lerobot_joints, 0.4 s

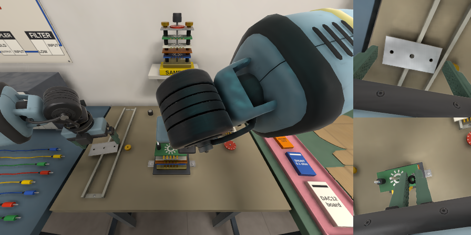R joints 148 16 -98 124 -98 85 108, 433 -20 169, 50 -1 -86, 0 -100 1, 12. L joints 132 58 -106 115 -97 78 69, 501 286 49, 17 3 -99, 18 -98 0, 110. Torso joints 347. Base. Head 0 43. Camera 217 0 443, 73 0 -68, 0 -100 0
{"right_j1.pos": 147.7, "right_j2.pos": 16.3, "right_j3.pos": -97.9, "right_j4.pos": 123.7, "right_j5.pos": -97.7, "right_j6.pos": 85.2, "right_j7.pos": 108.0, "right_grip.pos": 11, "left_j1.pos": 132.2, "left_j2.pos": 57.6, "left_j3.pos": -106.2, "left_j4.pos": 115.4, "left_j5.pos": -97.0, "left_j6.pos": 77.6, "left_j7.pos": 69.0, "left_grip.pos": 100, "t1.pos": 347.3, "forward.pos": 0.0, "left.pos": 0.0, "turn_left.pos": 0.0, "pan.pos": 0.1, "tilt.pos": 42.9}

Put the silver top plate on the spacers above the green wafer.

{"right_j1.pos": 146.6, "right_j2.pos": 16.3, "right_j3.pos": -98.8, "right_j4.pos": 122.8, "right_j5.pos": -99.2, "right_j6.pos": 84.7, "right_j7.pos": 107.2, "right_grip.pos": 0, "left_j1.pos": 129.7, "left_j2.pos": 57.5, "left_j3.pos": -106.9, "left_j4.pos": 115.5, "left_j5.pos": -99.4, "left_j6.pos": 75.5, "left_j7.pos": 69.8, "left_grip.pos": 100, "t1.pos": 347.3, "forward.pos": 0.0, "left.pos": 0.0, "turn_left.pos": 0.0, "pan.pos": 0.1, "tilt.pos": 42.8}
